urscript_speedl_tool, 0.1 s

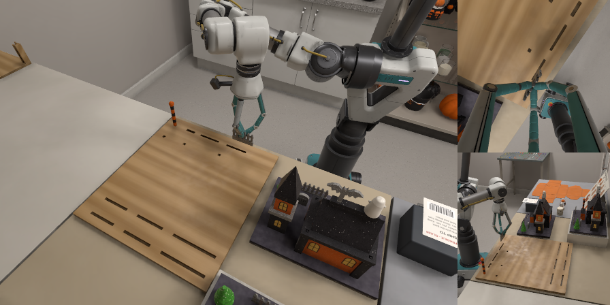R 51 554 591, 0 100 -1, 46 1 89, 1, tips 0 -10 198, 4 3 198, -5 3 197. Base. Camera 651, 1 74 68, 100 -1 0

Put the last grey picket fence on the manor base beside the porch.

speedl(in_tool([-0.121, -0.017, -0.030, 0.10, -0.02, 0.00]), a=5)
rq_move(252)
set_thumb([0.000, 0.000, 0.000])
set_index([0.000, 0.000, 0.000])
set_middle([0.000, 0.000, 0.000])
set_base([0.000, 0.000, 0.00])
